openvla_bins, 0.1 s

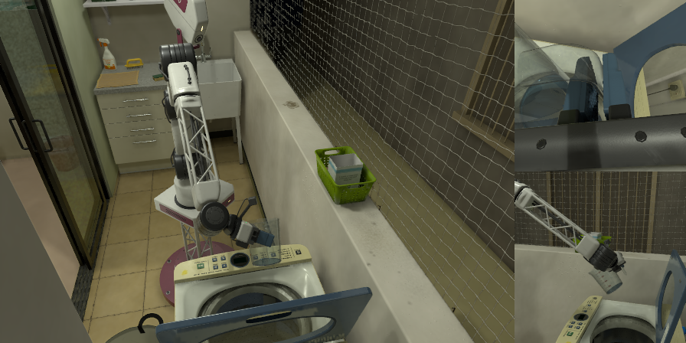R 35 215 1128, 92 36 15, 17 -2 -99, 9. Camera 1955, -1 -82 -58

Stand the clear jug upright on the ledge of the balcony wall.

134 112 143 143 124 129 18
